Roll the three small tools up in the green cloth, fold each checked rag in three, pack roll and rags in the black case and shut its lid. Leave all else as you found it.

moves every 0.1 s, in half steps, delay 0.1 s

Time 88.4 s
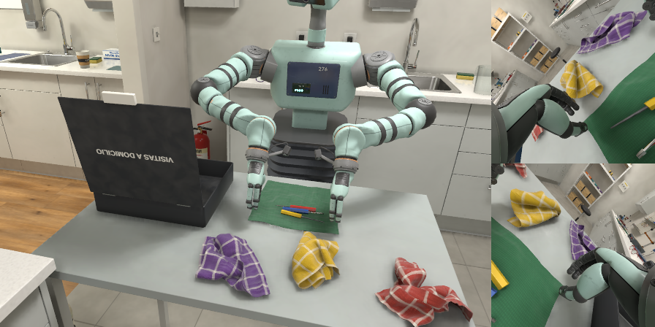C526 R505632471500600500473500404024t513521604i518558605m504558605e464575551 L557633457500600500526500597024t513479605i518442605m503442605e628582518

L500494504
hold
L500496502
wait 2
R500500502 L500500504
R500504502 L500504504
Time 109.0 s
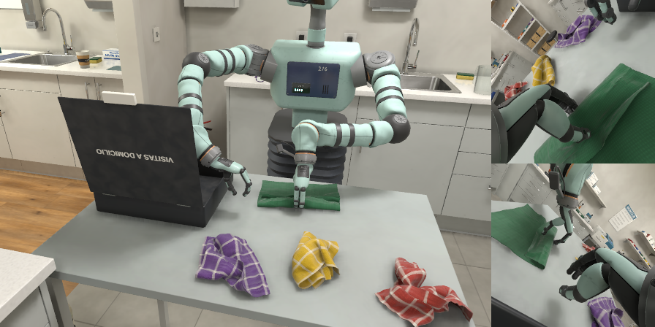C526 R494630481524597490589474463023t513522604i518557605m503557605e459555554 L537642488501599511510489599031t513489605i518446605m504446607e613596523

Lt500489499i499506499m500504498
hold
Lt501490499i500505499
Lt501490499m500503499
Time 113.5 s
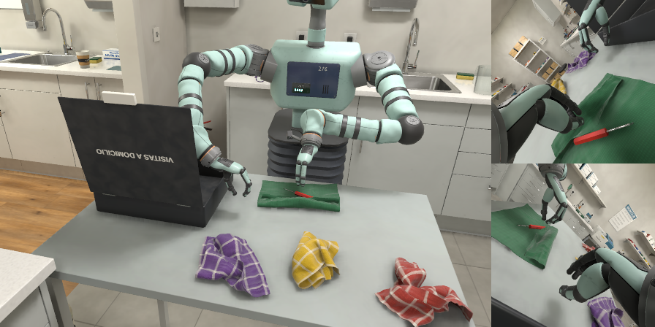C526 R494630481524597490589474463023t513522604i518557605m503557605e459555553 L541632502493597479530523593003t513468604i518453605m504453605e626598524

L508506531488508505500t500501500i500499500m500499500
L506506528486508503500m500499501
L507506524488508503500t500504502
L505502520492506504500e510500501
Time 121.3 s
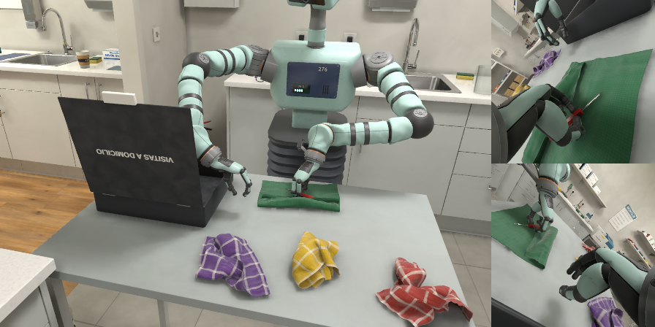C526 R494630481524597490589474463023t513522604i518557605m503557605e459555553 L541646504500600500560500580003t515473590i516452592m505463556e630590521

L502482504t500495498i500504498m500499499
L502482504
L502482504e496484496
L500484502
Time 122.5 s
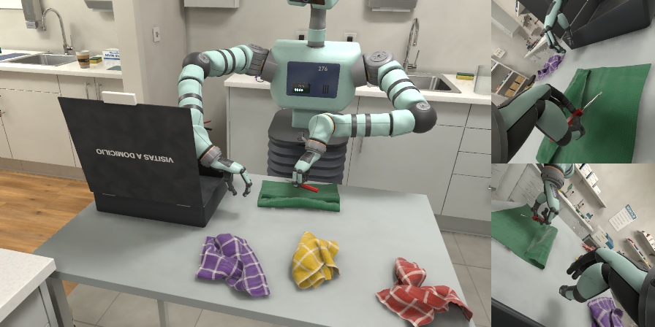C526 R494630481524597490589474463023t513522604i518557605m503557605e458555554 L541639505500600500560500580003t515473590i515452592m505462554e630585519

R513492513498512498500t501511497i500492498m500496499 L510488501
R517492517498518496500t500501500i500498500m500499500 L514486499500502500500
R519490519498522494500t500507498i500495498m500497499 L520484497
R523488521498526494500t499496502i500503501m500500501 L522480497500502500500
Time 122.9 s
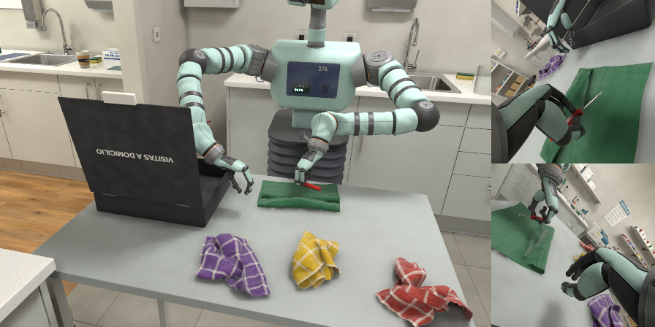C526 R497629484525596487584472453013t513528603i518552605m503554605e454552558 L544636504500600500561500580003t515473590i515452592m505462554e633583519

R525490524498528494500 L522480497
R527490524498528494500t500495501i500504501 L522480495500502500500
R527490524498528494500 L522480495
R525490524498526494500 L522480495500502498500
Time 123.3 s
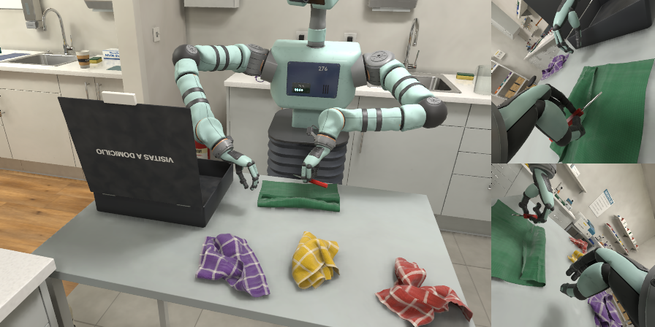C526 R503627488526595480570468437017t513525605i518554605m503554606e447551565 L549632503500600500562500579003t515473590i515452592m505462554e639580519

R525490522498526494500 L522480497500504498500
R525490522498528494500 L522480495
R525492522498528494500 L522482495500502500500
R527496522498528496500 L524484495
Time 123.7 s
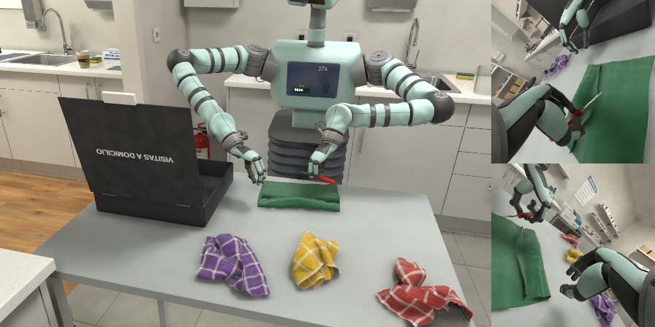C526 R508626493525593474554464424018t513524604i518554605m503554606e442559571 L553629502500600500563500577003t515473590i515452592m505462554e643577520

R533502518498528496500 L528486494500502500500
R537508514498528496500 L530488494500504500500
R537512514496528496500 L532490494500504500500
R537512514496528498500 L533492492500504500500
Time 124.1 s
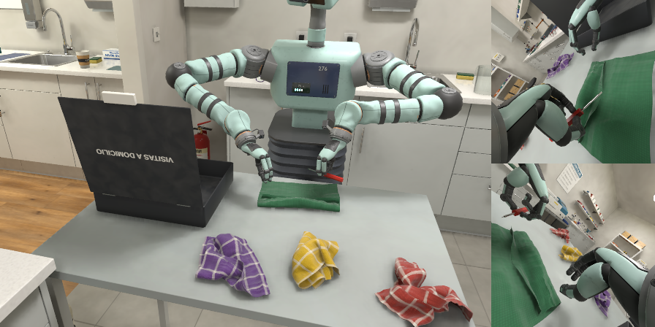C526 R515627496522592468534462414018t513524604i518554605m503554606e442573572 L560626500500600500565500576003t515473590i515452592m505462554e650574522

R539512514496528498500 L533490492500504500500
R539512514496528496500 L532490494
R539512512498528496500e535554478 L532490494500502500500
R537512512498528498500e541552476 L530490494500504500500
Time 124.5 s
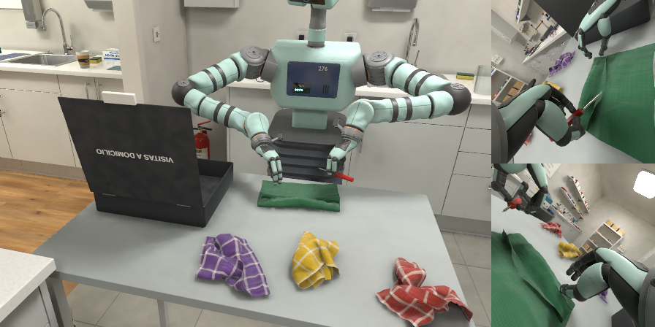C526 R524630499517591462514459410018t513524604i518554605m503554606e448586569 L567625498500600500567500574003t515473590i515452592m505462554e657571525

R531512512498524498500 L526492494500504500500
R527508512498520498500 L522494495
R519504509498516500500 L516494499500502500500
R514504507498510500500 L512494499
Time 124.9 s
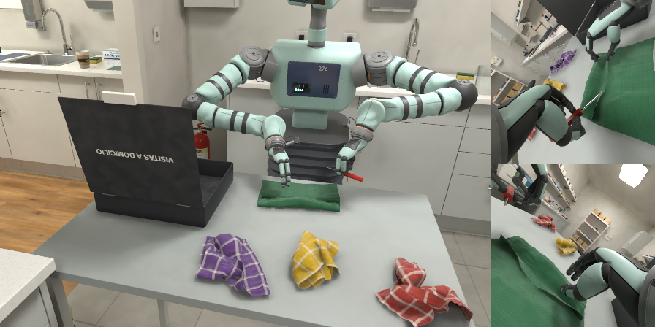C526 R530633501512590459497459409018t513524604i518554605m503554606e456596566 L572624497500600500569500573003t515473590i515452592m505462554e661570528

hold
R500498502500502500500
hold
hold
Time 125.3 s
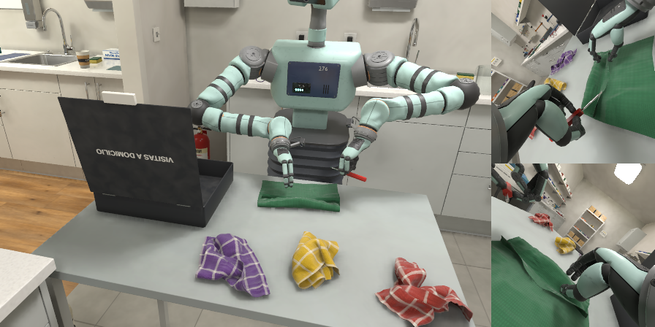C526 R531633501511590458494458409018t513524604i518554605m503554606e457598566 L574624496500600500569500572003t515473590i515452592m505462554e662569528

hold
hold
R500498502
L498496502
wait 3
R498498502
R496502500
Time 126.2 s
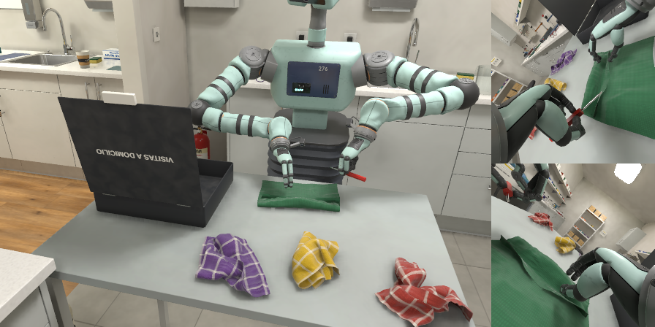C526 R531634501511590458494458409018t513524604i518554605m503554606e457598566 L573623496500600500569500572003t515473590i515452592m505462554e662569528

R496504500
R496506500
R496508500
R494508498
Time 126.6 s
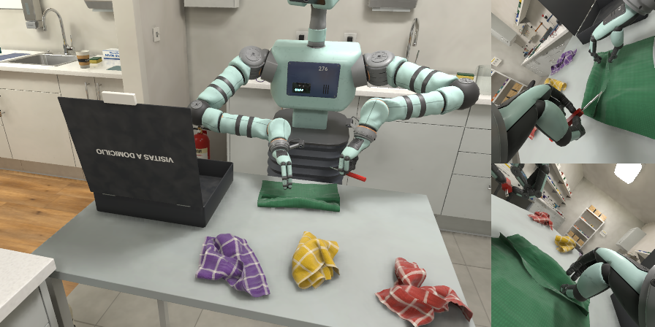C526 R530635501511590458494458409018t513524604i518554605m503554606e457598567 L573623496500600500569500572003t515473590i515452592m505462554e662569528

R492510498
R494510498
R494510500e498496498
R496512500
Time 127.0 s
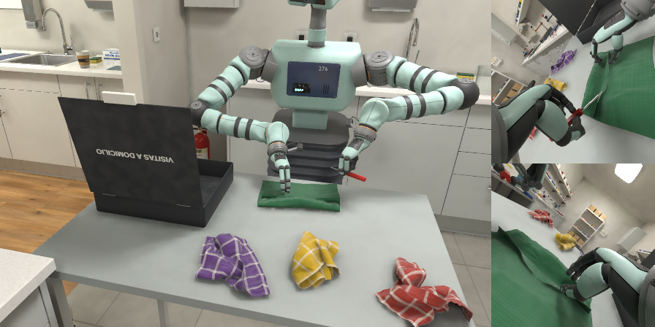C526 R529638500511590458494458409018t513524604i518554605m503554606e456598567 L573623496500600500569500572003t515473590i515452592m505462554e662569528

R498510500
R500510500
R500506498
R500502496
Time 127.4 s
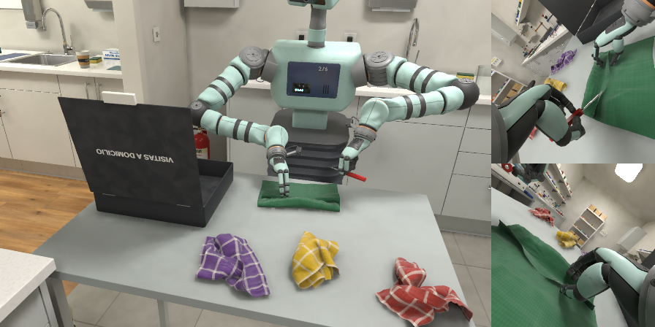C526 R529641499511590458494458409018t513524604i518554605m503554606e457599567 L573623496500600500569500572003t515473590i515452592m505462554e662569528

R498498496
R498498498
Lt502495498i501504499
hold
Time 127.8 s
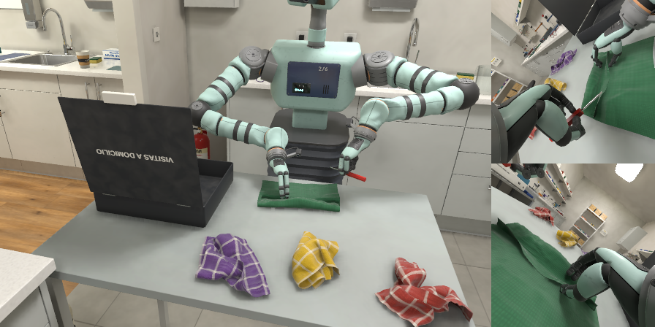C526 R529642498511590458494458409018t513524604i518554605m503554606e457599567 L573623496500600500569500572003t515473590i515452592m505462554e662569528

R500496502
hold
Rt500502500i500498500m500496500
R500498502504500500500t500505500i500495500m500494500
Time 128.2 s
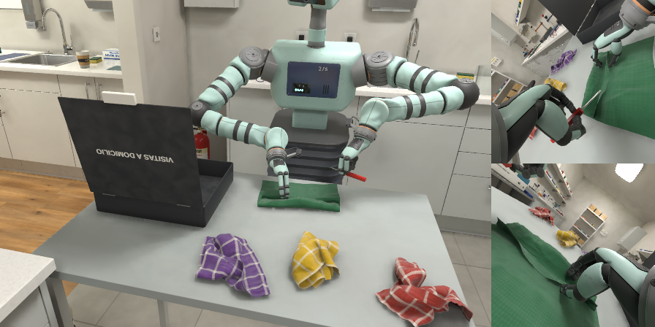C526 R529642498511590458494458409018t513524604i518554605m503554606e457599567 L573623496500600500569500572003t516472590i516452593m505462554e662569528

R500498502508500498500
R500498502510500499500t500504500i500495500m500494499
R500498504512500499500t500504500i500495500m500494500
R500498504512500499500t500504500i500495500m500495500
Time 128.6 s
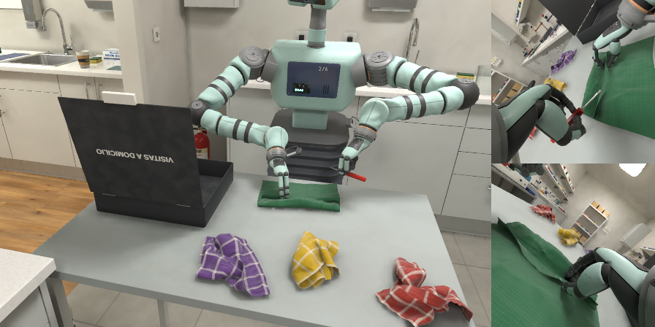C526 R529642498511592464493464407006t513529604i518549605m503547605e457598566 L573623496500600500569500572003t516472590i516452593m505462554e662569528

R500498502512500501500t500504500i500494500m500495500
R500498502510500501500t500504500i500494499m500494499
R502498502510500499500t500504500i500494498
Rt500504500i500495498
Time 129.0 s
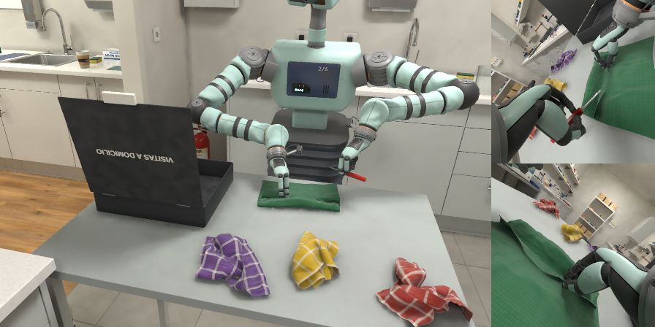C526 R529642499512595472493472404000t513533605i518542605m503540605e457596564 L573623496500600500569500572003t516472590i516452593m505462554e662569528

Rt500506500m500498500
hold
Rt500507499i499497499
hold
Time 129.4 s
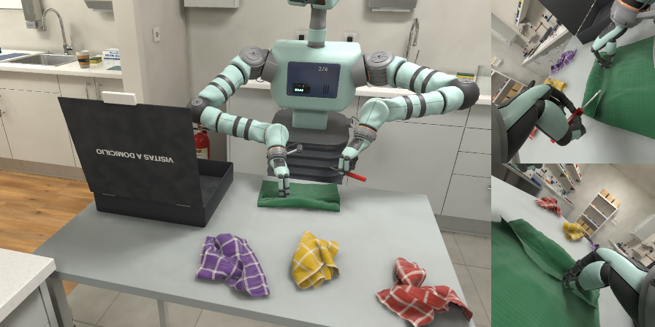C526 R529643499512596474493474404000t512534606i519542605m503539606e458595564 L573623496500600500569500572003t516472590i516452593m505462554e662569528

Rt500507498i499499500
R498496502t502517494i499493497m501495497
R498494502502500500500t503526489i498486493m501492495
R500490500t504531485i498481491m502490494e498486492
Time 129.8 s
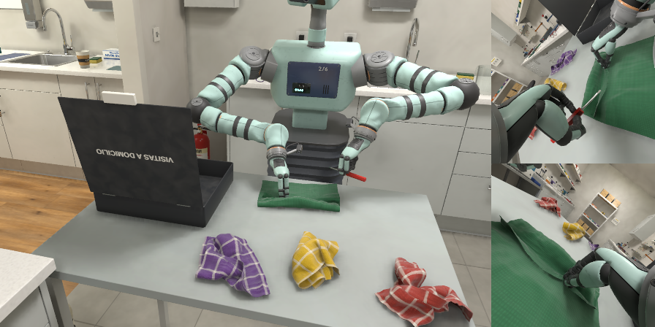C526 R529642499512596474493475403000t512539605i519543606m504538605e457595564 L573623496500600500569500572003t516472590i516452593m505462554e662569528

R500484498502500498500
R498480496504500496500
R498478494506498496500t505526486i498481490
R498476492510498495500
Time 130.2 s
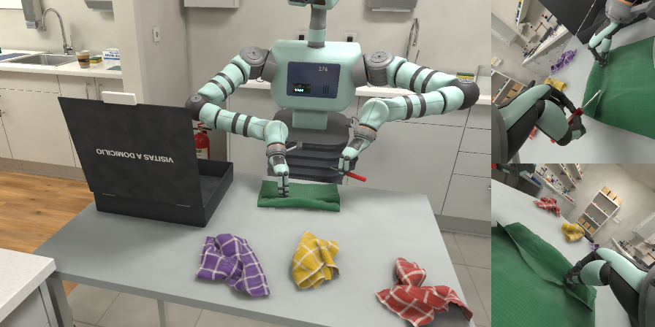C526 R528639497514596477493478403000t511543604i518542605m503538605e457591562 L573623496500600500569500572003t516472590i516452593m505462554e662569528

R499476488512500495500
R499476486512500495500t502496501i500501500m501504500 Lt500496498i501505497
R499478490510498495500t502492501
R498480492508500496500
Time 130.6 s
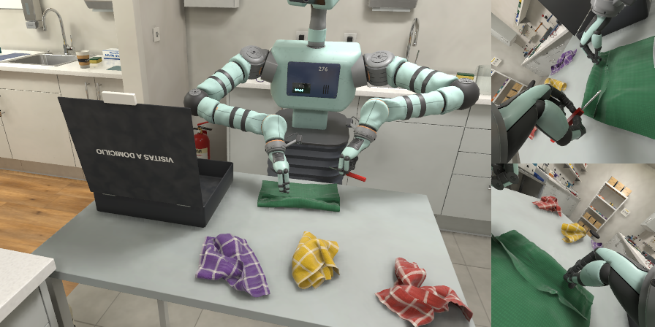C526 R528634495518597486493487401000t512542603i519546606m503539604e456586560 L573623496500600500569500572003t516472590i516452592m505462554e662569528

R500486494506500496500t501504498i499490497m500500499
R500488496504500496500t501507498i498489497
R498492500502500498500t500499500i499495498m500502501
R500496502t500496500i500498499m500503502
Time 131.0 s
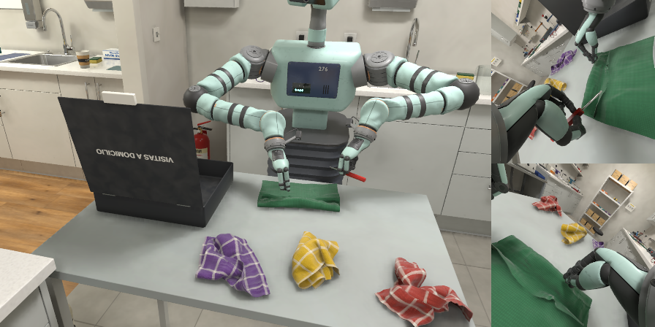C526 R528632493520597490493491401000t512541603i518544606m503539603e456584559 L573623496500600500569500572003t516473590i516452592m505462554e662569528

Rt500496500
Rt500498500m499503502
Rt499499500i500498500
Ri500499500
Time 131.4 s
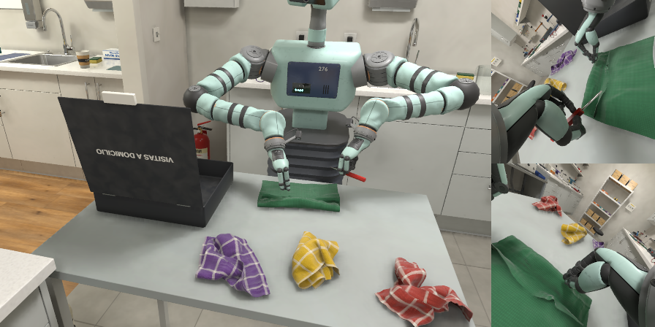C526 R528632493520597490493491401000t512539603i519543606m503538604e456584559 L573623496500600500569500572003t516473590i516452592m505462554e662569528

Rt499499500
Rt499499499
R500498502502500502500t499494500i500502500m499507502
R502500504502500504500t499486501i500510501m498512502
R504500506502502504500t498481502i501515501m499514502
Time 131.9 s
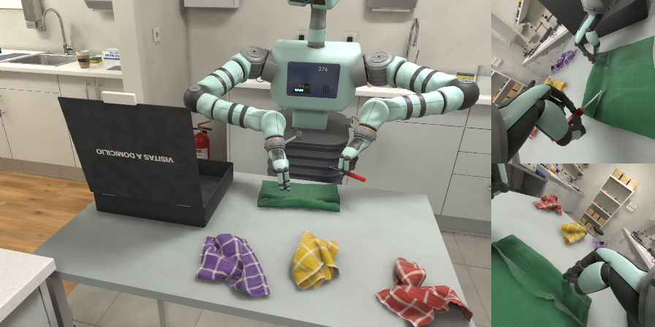C526 R528633494519598491493492401000t512535602i519545606m502544605e457584559 L573623496500600500569500572003t516473590i516452592m505462554e662569528

R506500506502502506500t499485501i501515501m500514500
R508502506502502508500t500492501i500511500m501509500
R508504508501502510500t501497500i499503498
R507504510501502510500
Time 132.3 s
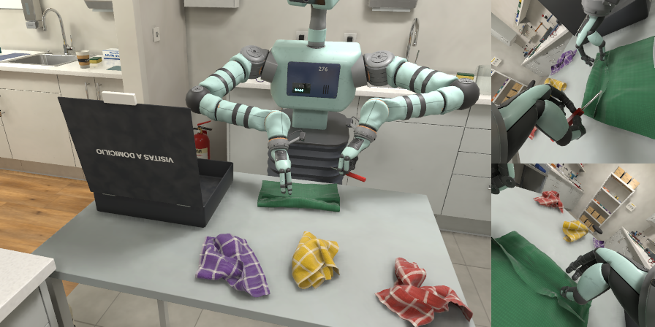C526 R530634495513599492492493401026t511520604i519560607m503557605e460584557 L573623496500600500569500572003t516473590i516452592m505462554e662569528

R507504510501502510500t501500500i499498499
R508506508503502510500
R508506508503502510500t501501501i499499500
R508504508501502510500i499499499m501500500
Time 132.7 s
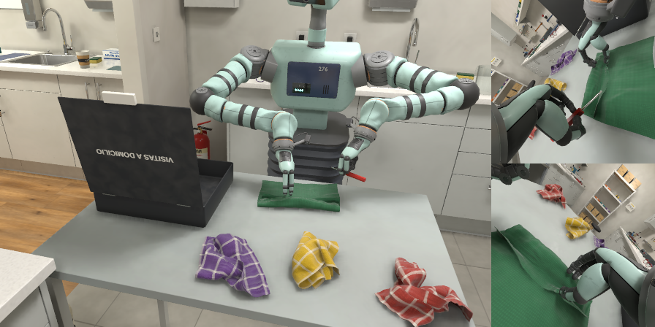C526 R531636496505600494491494401025t512520604i518558606m503557606e463584554 L573623496500600500569500572003t516473590i516452592m505462554e662569528

R508504508502502508500
R506506508502502506500
R506508506502502504500
R504508506
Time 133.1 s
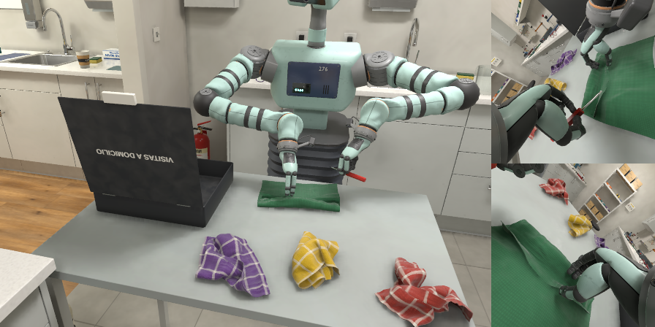C526 R533638498499600495490495401024t512521604i518557605m504557606e466585553 L573623496500600500569500572003t516473590i516452592m505462554e662569528

R504508506e504500496
R502506506
R502504504
R502504504
